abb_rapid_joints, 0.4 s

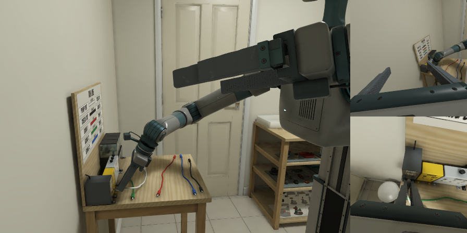R joints 54 33 -71 98 -147 76 63, 715 -173 907, 52 0 -85, 0 -100 0, 11. L joints 28 43 26 136 -90 84 -7, 513 300 1349, 69 -68 -23, -72 -68 -16, 128. Torso joints 830. Base. Camera 613 656 1380, -13 -96 -23, -99 13 0
T_ROB_R: MoveAbsJ [53.9,33.4,-70.6,98.4,-147.3,76.1,62.6], vmax, fine, tool0;
T_ROB_R: g_MoveTo 10.8;
T_ROB_L: MoveAbsJ [28.1,43.3,26.2,136.3,-89.8,83.7,-6.5], vmax, fine, tool0;
T_ROB_L: g_MoveTo 128.0;
Set_torso [830.1];
Set_base [0.0,0.0,0.0];

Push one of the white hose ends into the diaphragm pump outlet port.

T_ROB_R: MoveAbsJ [54.8,31.8,-70.5,94.1,-147.3,74.2,60.7], vmax, fine, tool0;
T_ROB_R: g_MoveTo 0.0;
T_ROB_L: MoveAbsJ [28.1,43.2,26.0,136.1,-90.0,83.7,-6.6], vmax, fine, tool0;
Set_base [0.0,-0.2,0.0];
